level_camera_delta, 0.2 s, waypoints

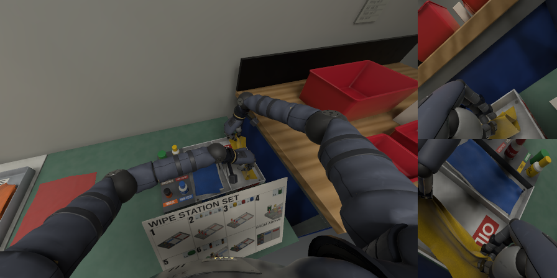R 145 603 512, 38 92 12, -87 40 -28, 0, tips 16 38 124, 22 52 126, 4 52 126, -13 47 122, -28 49 110. L 171 603 333, 22 97 7, -93 24 -29, 0, tips 16 -37 123, 21 -52 126, 4 -52 125, -12 -47 121, -27 -49 109. Base. Head -8 50. Camera 688, 0 77 64, 100 0 0

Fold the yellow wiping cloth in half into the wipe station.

R480522493498500507501t500514495i499492497m500497499r500500500l500500500 L477523492497500509500t501491497i500507497m500504498r500500500l500500500 B500500499 E501500
